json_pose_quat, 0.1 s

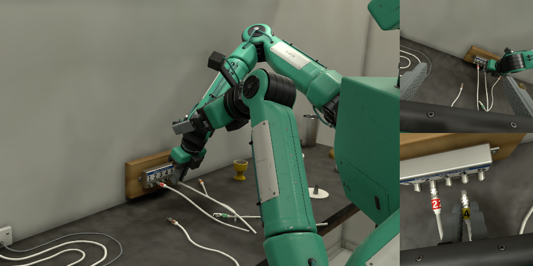R 511 -439 75, 27 -31 -91, -76 -65 -1, 11. L 515 -10 379, 44 -81 -39, -76 -57 31, 110. Camera 660 935 605, -15 -95 -26, -99 14 4
{"right": {"position": [0.511, -0.439, 0.075], "rotation": [0.086, 0.887, -0.411, 0.191], "gripper": 0.011}, "left": {"position": [0.515, -0.010, 0.379], "rotation": [0.360, 0.778, -0.296, 0.420], "gripper": 0.110}}

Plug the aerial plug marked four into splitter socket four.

{"right": {"position": [0.510, -0.445, 0.069], "rotation": [0.086, 0.887, -0.412, 0.191], "gripper": 0.000}, "left": {"position": [0.516, -0.010, 0.379], "rotation": [0.361, 0.778, -0.296, 0.421]}}
